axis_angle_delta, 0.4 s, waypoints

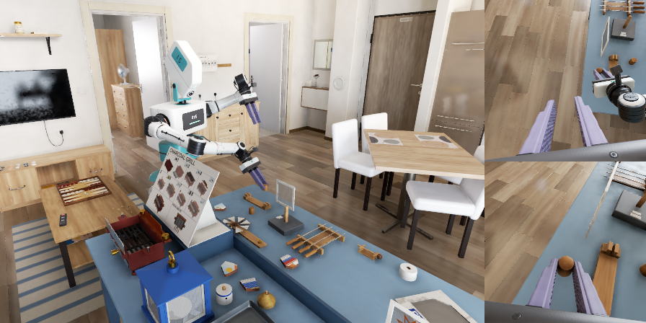R 607 -6 65, 67 -8 -74, -12 -99 0, 27. L 471 174 381, 45 -7 -89, -15 -99 0, 34. Base. Camera 1248 -1424 780, -45 82 -34, 88 48 -1

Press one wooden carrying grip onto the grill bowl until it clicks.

right position: 2.2 -5.6 13.6; rotation: 0.04 0.11 -0.99 5.3; gripper: 0.0
left position: 0.0 0.0 0.0
base: 0.0 0.0 0.0
